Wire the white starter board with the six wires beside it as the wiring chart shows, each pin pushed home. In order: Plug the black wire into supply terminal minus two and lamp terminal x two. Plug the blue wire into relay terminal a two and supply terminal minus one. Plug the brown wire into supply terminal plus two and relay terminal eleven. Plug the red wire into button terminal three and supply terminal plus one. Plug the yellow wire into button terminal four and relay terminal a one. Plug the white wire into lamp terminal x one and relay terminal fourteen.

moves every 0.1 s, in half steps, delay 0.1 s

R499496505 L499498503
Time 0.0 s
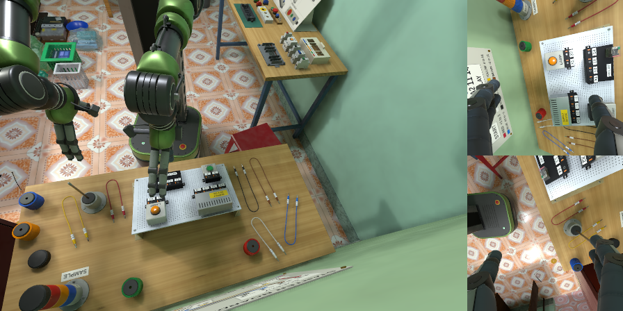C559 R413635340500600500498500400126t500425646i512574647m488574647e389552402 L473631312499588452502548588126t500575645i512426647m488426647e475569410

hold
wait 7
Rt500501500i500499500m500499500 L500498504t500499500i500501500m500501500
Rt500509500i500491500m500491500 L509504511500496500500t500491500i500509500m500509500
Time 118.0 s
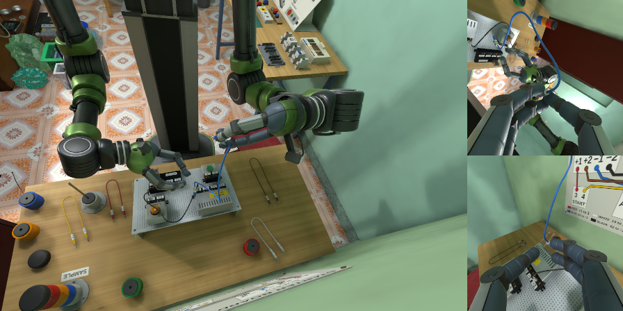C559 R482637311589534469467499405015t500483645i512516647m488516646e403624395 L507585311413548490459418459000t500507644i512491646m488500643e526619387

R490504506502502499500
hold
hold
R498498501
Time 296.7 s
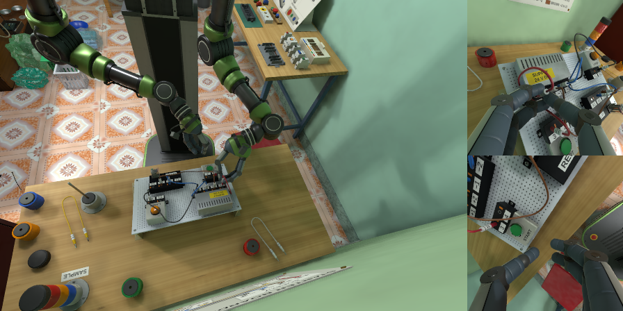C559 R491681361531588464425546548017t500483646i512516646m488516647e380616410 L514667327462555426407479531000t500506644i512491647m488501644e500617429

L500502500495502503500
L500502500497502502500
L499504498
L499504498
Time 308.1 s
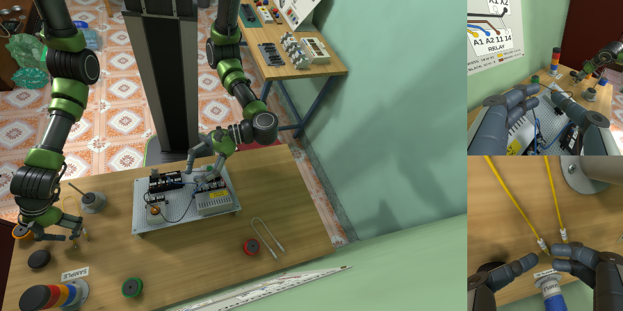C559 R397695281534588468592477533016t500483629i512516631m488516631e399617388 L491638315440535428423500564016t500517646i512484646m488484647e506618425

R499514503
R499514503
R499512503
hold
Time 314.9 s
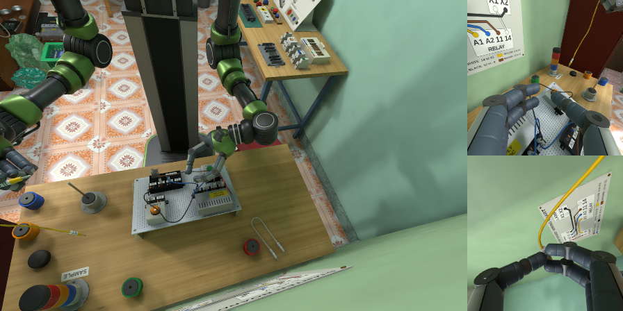C559 R420592286577492436525595518000t500494630i512509632m488505630e401619409 L491638315440535428423500564016t500517646i512484646m488484647e506618425

R567468516468466521500
R570476517468466521500
R573482518469464518500
R576484518468464516500
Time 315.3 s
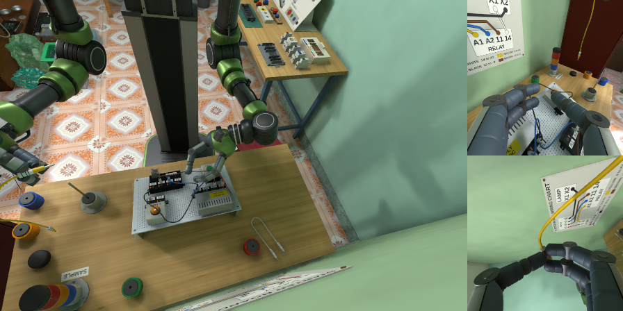C559 R431587289588492454511599504000t500494630i512509632m488505630e399619400 L491638315440535428423500564016t500517646i512484646m488484647e506618425

R578488519468464516500
R581490520468466516500
R584490521467466515500
R584490521467464515500
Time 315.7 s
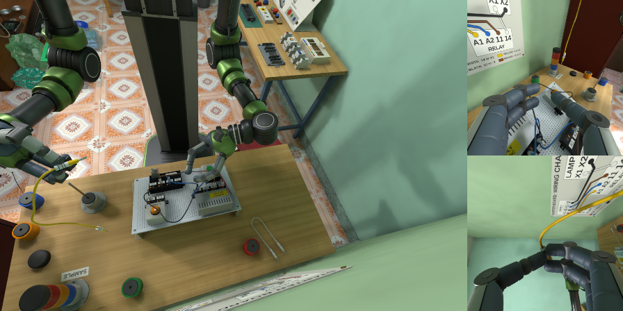C559 R444585292596495474502599487000t500494630i512509632m488505630e399617390 L491638315440535428423500564016t500517646i512484646m488484647e506618425

R581490520467466515500
R576490518469468514500
R568488518472472512500
R560490516475474512500
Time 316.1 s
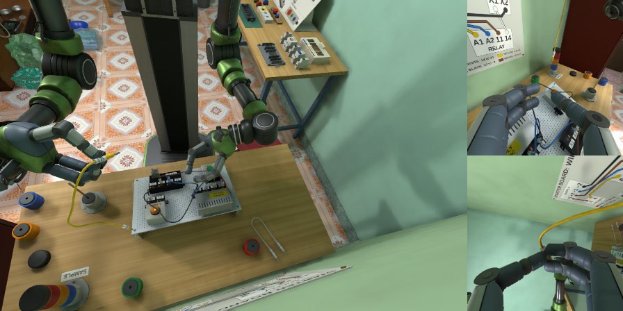C559 R458584295600500493498595469000t500494630i512509632m488505630e400615379 L491638315440535428423500564016t500517646i512484646m488484647e506618425

R549492513478478510500
R538492510483482510500
R527494507488488507500
R518494508491492505500
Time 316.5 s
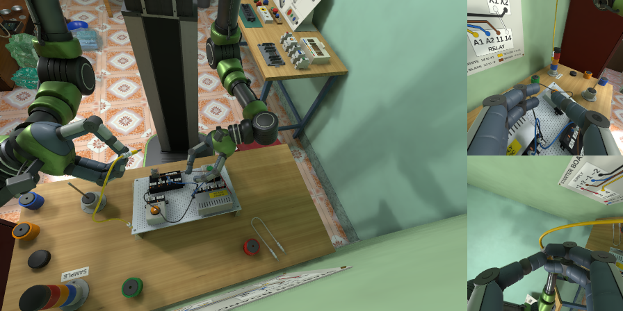C559 R467583297600506506497590457000t500494630i512509632m488505630e403612371 L491638315440535428423500564016t500517646i512484646m488484647e506618425

R510496506
R505498504498498501500
hold
hold
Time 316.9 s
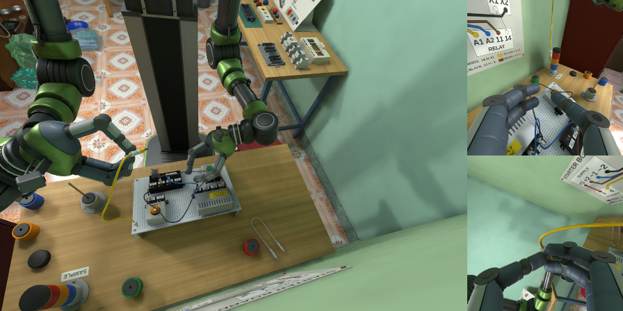C559 R469582298599508509497588453000t500494630i512509632m488505630e404611368 L491638315440535428423500564016t500517646i512484646m488484647e506618425

hold
hold
hold
hold
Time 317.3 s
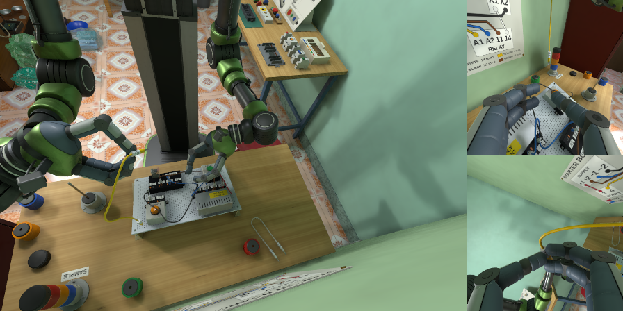C559 R469582298599508510497589454000t500494630i512509632m488505630e404611368 L491638315440535428423500564016t500517646i512484646m488484647e506618425

hold
hold
hold
hold
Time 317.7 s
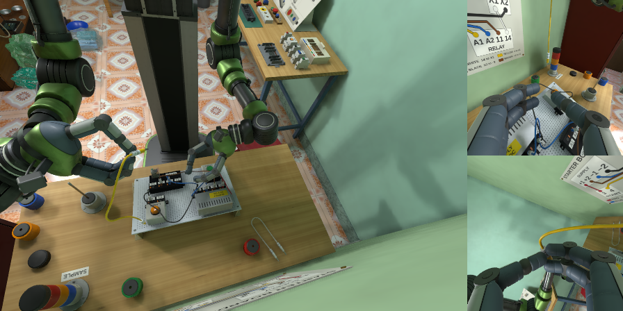C559 R469582298599508510497589454000t500494630i512509632m488505630e404611368 L491638315440535428423500564016t500517646i512484646m488484647e506618425

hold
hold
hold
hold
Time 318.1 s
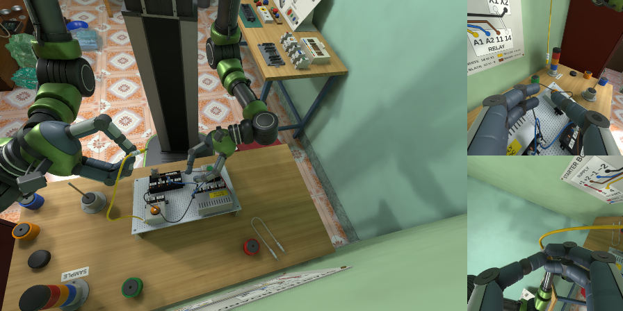C559 R469582298599508510497589454000t500494630i512509632m488505630e404611368 L491638315440535428423500564016t500517646i512484646m488484647e506618425

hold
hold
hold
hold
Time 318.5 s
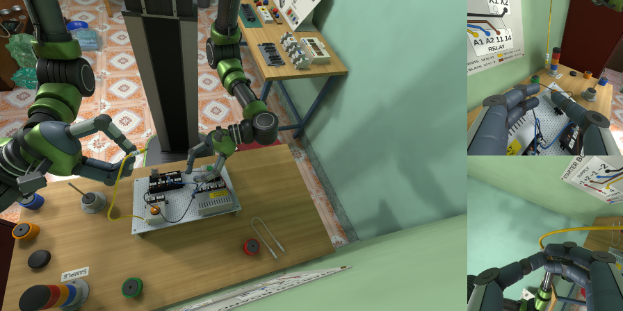C559 R469582298599508510497589454000t500494630i512509632m488505630e404611368 L491638315440535428423500564016t500517646i512484646m488484647e506618425

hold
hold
Rt500501499i500495497
hold
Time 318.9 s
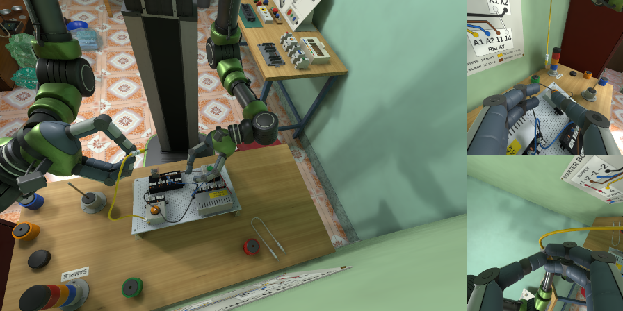C559 R469582298599508510497589454000t500494630i512509632m488505630e404611368 L491638315440535428423500564016t500517646i512484646m488484647e506618425

hold
hold
hold
hold
